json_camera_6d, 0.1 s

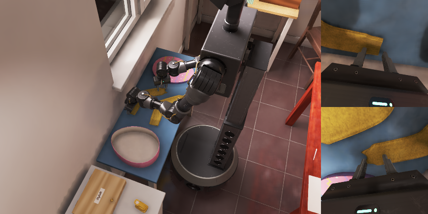R 10 -129 1982, 1 55 84, -98 19 -11, 46. L -202 19 1884, -21 45 87, -42 76 -50, 46. Base. Camera 1610, 0 -55 -84
{"right": {"position": [0.010, -0.129, 1.982], "rotation": [0.218, 0.814, -0.538, -0.976, 0.185, -0.114], "gripper": 0.046}, "left": {"position": [-0.202, 0.019, 1.884], "rotation": [0.885, 0.464, -0.027, -0.415, 0.762, -0.496], "gripper": 0.046}, "base": [0.000, 0.000, 0.000]}

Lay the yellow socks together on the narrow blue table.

{"right": {"position": [0.010, -0.129, 1.984], "rotation": [0.217, 0.816, -0.536, -0.976, 0.183, -0.118], "gripper": 0.046}, "left": {"position": [-0.204, 0.020, 1.885], "rotation": [0.885, 0.466, -0.023, -0.415, 0.763, -0.496], "gripper": 0.046}, "base": [0.000, 0.000, 0.000]}
